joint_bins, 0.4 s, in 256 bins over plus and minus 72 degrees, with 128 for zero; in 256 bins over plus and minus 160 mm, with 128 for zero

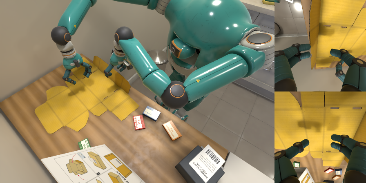R joints 114 61 -103 76 -65 68 19, 596 -232 82, 1 11 -99, -97 -23 -3, 55, tips 0 -37 136, 12 34 135, -12 35 136. L joints 97 16 -61 93 -114 90 104, 434 -160 100, 17 -24 -96, 97 23 11, 47, tips 0 33 129, 12 -30 130, -12 -32 131. Torso joints 428. Base. Camera 645 347 655, -34 -49 -80, -83 56 1

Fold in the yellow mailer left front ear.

138 152 120 175 109 112 158 73 128 134 126 128 122 129 128 122 129 116 141 129 161 131 132 141 97 128 128 128 128 128 128 128 128 128 129 128 128 128
